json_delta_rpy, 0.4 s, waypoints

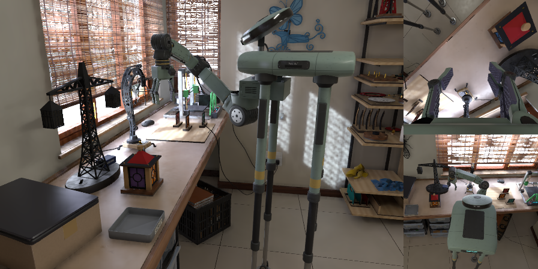R 525 254 1117, 0 -1 -100, 46 89 -1, 74. Base. Camera -182 1475 1370, 38 -88 -29, -92 -39 -1

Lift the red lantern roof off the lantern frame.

{"arm": {"position": {"x": -4.2, "y": 113.1, "z": -52.4}, "rotation": {"roll": 0.5, "pitch": 0.0, "yaw": -26.9}, "grip": 0.46}, "base": {"forward": -0.2, "left": -0.1, "turn_left": 0.0}}
